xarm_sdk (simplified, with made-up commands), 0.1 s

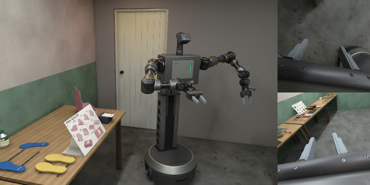R 648 -136 365, 97 -4 -24, -4 -100 0, 45. L 235 692 140, 29 4 -96, 13 -99 0, 81. Base. Camera 1782 -936 816, -91 29 -28, 30 95 1
right.set_servo_cartesian([647.9, -136.0, 365.0, 179.3, -75.9, -1.8])
right.set_gripper_position(347)
left.set_servo_cartesian([234.6, 691.7, 140.2, 180.0, -16.9, 7.7])
left.set_gripper_position(630)
base.move(0.0, 0.0, 0.0)

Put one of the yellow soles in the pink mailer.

right.set_servo_cartesian([647.8, -137.1, 364.9, 179.4, -75.9, -2.0])
left.set_servo_cartesian([235.3, 691.2, 140.8, 180.2, -17.0, 7.6])
base.move(32.2, -1.8, -6.9)
